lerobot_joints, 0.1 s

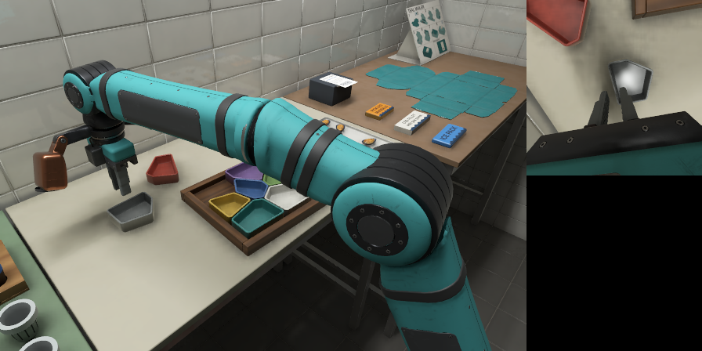R joints -21 24 68 0 88 -80, 843 293 68, 0 0 -100, -98 -18 0, 20. Camera 146 433 539, 66 -50 -57, -60 -80 0
{"j1.pos": -20.5, "j2.pos": 23.7, "j3.pos": 67.7, "j4.pos": -0.1, "j5.pos": 88.2, "j6.pos": -79.7, "grip.pos": 19}

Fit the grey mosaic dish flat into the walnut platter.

{"j1.pos": -20.6, "j2.pos": 23.8, "j3.pos": 67.9, "j4.pos": 0.2, "j5.pos": 87.8, "j6.pos": -79.7, "grip.pos": 19}
